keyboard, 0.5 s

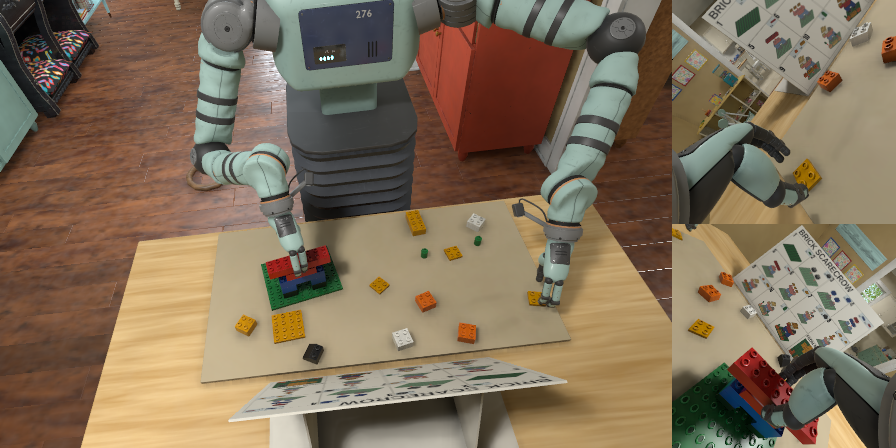R -130 704 531, 0 100 0, 29 0 -96, 31, tips 13 16 104, 18 59 105, 4 59 105. L 354 765 480, -1 100 0, 15 0 99, 40, tips 13 -13 104, 18 -65 105, 4 -65 105. Base. Camera 1594, -6 75 66, 100 8 0

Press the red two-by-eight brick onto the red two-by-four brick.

R> a1 r3 w1 z8 thumb 0 -1 0 index 0 4 0 middle -1 4 0
